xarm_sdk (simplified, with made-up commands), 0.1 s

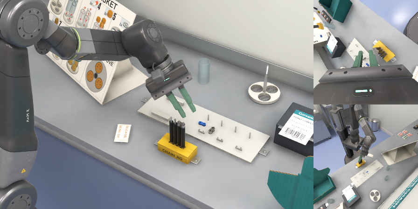R 387 -378 151, -19 -53 -83, -38 82 -44, 19. Camera -609 -530 1062, 73 17 -66, 20 -98 -3
arm.set_servo_cartesian([386.8, -378.1, 151.1, -152.3, -20.7, -165.5])
arm.set_gripper_position(146)

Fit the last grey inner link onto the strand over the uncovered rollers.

arm.set_servo_cartesian([392.0, -382.0, 144.6, -151.0, -10.1, -179.4])
